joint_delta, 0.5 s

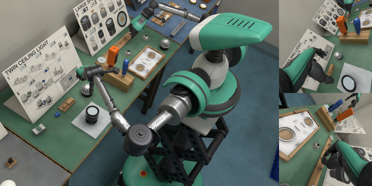R joints 64 50 -61 72 107 -69 -93, 571 -245 82, 28 5 -96, -12 99 2, 0, tips 15 38 124, 16 56 126, 7 45 64, -10 42 57, -22 41 52. L joints 67 91 -57 117 99 -57 -11, 447 321 222, 1 0 -100, -81 58 -1, 83, tips 15 2 125, 24 -95 125, 7 -96 125, -10 -41 66, -21 -39 59. Torso joints 270. Base. Camera -141 1099 1384, 25 -59 -77, -80 -57 18

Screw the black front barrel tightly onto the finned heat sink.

R529393497389465532520500t501507498i501494497m500500500r500500500l501499501 L500500500501500500501499t500500500i500499500m500500500r500500499l500500500 B500500500
